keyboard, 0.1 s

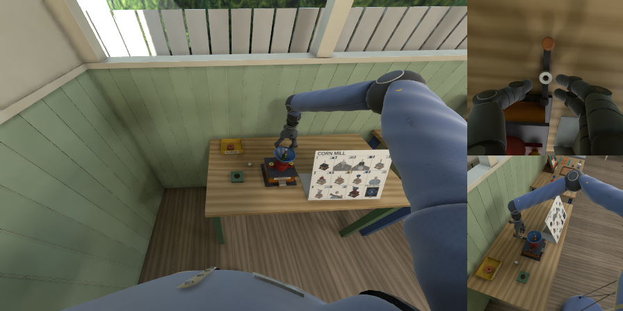R 353 782 763, 0 100 -9, 100 0 5, 42, tips 0 -36 176, 15 29 177, -15 29 178. Base. Camera 1614, 0 74 67, 100 0 0

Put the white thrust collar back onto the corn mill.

> f1 x12 thumb 0 11 -3 index 0 -8 -2 middle 0 -9 -2
